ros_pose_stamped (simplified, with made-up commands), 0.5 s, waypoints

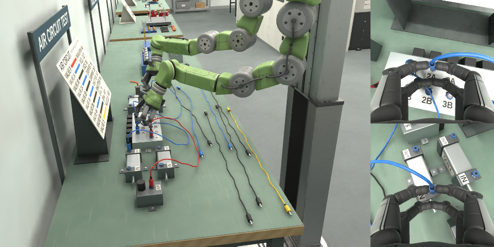R 537 -413 62, 21 53 -82, 93 -37 0, 8, tips 18 -11 130, 18 12 130, -18 5 131, -18 -5 131. L 620 -42 69, 57 8 -82, 14 -99 0, 7, tips 18 11 131, 18 -12 132, -18 -5 130, -18 5 131. Base. Camera 613 1318 709, -12 -89 -44, -99 15 -4
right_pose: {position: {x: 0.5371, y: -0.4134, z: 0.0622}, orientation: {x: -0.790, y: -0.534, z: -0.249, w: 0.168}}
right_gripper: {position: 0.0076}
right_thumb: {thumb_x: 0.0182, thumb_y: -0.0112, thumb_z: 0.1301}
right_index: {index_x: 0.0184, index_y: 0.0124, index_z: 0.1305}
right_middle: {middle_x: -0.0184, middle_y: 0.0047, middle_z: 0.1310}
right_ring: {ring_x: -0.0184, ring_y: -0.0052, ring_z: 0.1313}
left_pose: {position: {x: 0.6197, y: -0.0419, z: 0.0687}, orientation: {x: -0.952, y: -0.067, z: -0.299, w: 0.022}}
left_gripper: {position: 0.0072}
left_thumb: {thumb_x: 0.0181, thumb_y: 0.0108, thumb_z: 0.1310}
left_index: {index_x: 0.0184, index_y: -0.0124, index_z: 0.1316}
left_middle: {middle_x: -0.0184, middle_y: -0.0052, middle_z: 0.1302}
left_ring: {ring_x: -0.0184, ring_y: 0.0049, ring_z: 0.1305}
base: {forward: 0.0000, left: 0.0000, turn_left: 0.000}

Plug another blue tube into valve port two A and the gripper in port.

right_pose: {position: {x: 0.5367, y: -0.4132, z: 0.0618}, orientation: {x: -0.790, y: -0.534, z: -0.249, w: 0.168}}
right_gripper: {position: 0.0000}
right_thumb: {thumb_x: 0.0182, thumb_y: -0.0026, thumb_z: 0.1246}
right_index: {index_x: 0.0214, index_y: -0.0026, index_z: 0.1215}
right_middle: {middle_x: -0.0184, middle_y: -0.0103, middle_z: 0.1209}
right_ring: {ring_x: -0.0184, ring_y: 0.0099, ring_z: 0.1213}
left_pose: {position: {x: 0.6194, y: -0.0420, z: 0.0573}, orientation: {x: -0.952, y: -0.067, z: -0.299, w: 0.022}}
left_gripper: {position: 0.0000}
left_thumb: {thumb_x: 0.0180, thumb_y: -0.0011, thumb_z: 0.1233}
left_index: {index_x: 0.0184, index_y: 0.0071, index_z: 0.1194}
left_middle: {middle_x: -0.0184, middle_y: 0.0113, middle_z: 0.1192}
left_ring: {ring_x: -0.0184, ring_y: -0.0116, ring_z: 0.1195}
base: {forward: 0.0001, left: 0.0000, turn_left: 0.000}
